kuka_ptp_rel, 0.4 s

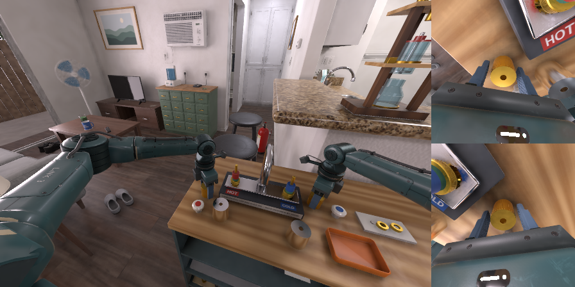R joints 82 28 -92 62 87 -81 -31, 588 -206 26, 0 1 -100, 91 -42 0, 58. L joints 83 39 -96 88 86 -80 4, 506 196 25, -1 -1 -100, -71 -70 1, 58. Torso joints 322. Base. Camera 115 28 493, 81 27 -51, 32 -95 0

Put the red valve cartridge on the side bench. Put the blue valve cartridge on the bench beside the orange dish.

R: PTP_REL {A1 5.02, A2 0.44, A3 0.49, A4 2.64, A5 2.38, A6 -4.60, A7 6.52}
R: GRIP(46.0)
L: PTP_REL {A1 4.35, A2 -1.62, A3 2.42, A4 -0.46, A5 3.26, A6 -5.36, A7 0.69}
L: GRIP(45.7)
SET_torso({t1 2.1})
